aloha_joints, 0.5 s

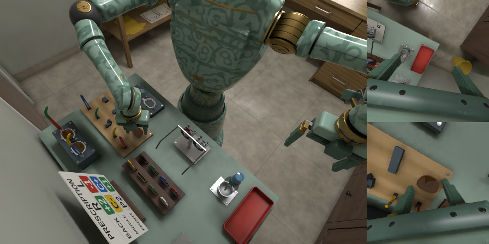R joints 99 19 -113 89 -112 80 -162, 496 -79 46, 0 0 -100, -48 88 0, 59. L joints 153 77 -125 106 155 -132 77, 398 434 310, 0 0 -100, 0 100 0, 110. Torso joints 311. Base. Camera 736 235 759, -45 -22 -86, -53 85 6
[2.662, 1.338, -2.175, 1.856, 2.699, -2.307, 1.337, 1.00, 1.730, 0.333, -1.968, 1.555, -1.948, 1.395, -2.826, 0.54, 0.311, 0.000, 0.000, 0.000]

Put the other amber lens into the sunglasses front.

[2.662, 1.338, -2.175, 1.856, 2.699, -2.306, 1.337, 1.00, 1.716, 0.330, -1.973, 1.547, -1.954, 1.382, -2.822, 0.36, 0.311, 0.000, 0.000, 0.000]
